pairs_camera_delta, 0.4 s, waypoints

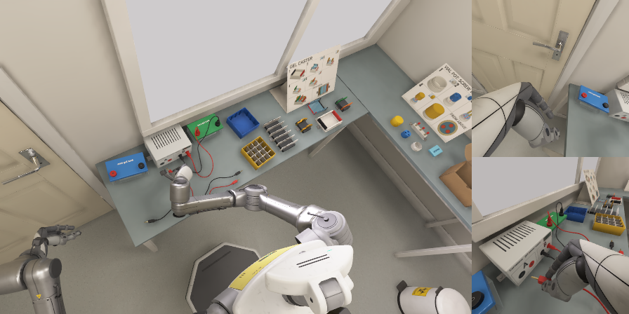R -290 73 1197, -65 10 76, 59 -57 58, 0, tips 16 38 134, 17 60 135, 7 49 68, -11 47 61. L -564 256 894, 47 -1 88, 84 33 -44, 10, tips 15 -32 134, 16 -69 135, 7 -46 79, -11 -43 71. Base. Camera 2029, 18 -41 -89

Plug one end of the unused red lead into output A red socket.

R: position x=-1 y=-22 z=+59 rotation rx=-4.9 ry=+5.6 rz=+13.9 grip=-1 thumb thumb_x=+5 thumb_y=+38 thumb_z=-19 index index_x=+8 index_y=-36 index_z=-21 middle middle_x=+0 middle_y=-1 middle_z=+1 ring ring_x=+0 ring_y=+0 ring_z=+0 | L: position x=+0 y=+0 z=+0 grip=-1 thumb thumb_x=+0 thumb_y=+0 thumb_z=+0 index index_x=+0 index_y=+1 index_z=+0 middle middle_x=+0 middle_y=+0 middle_z=+0 ring ring_x=+0 ring_y=+0 ring_z=+0 | base forward=+0 left=+0 turn_left=+0.0
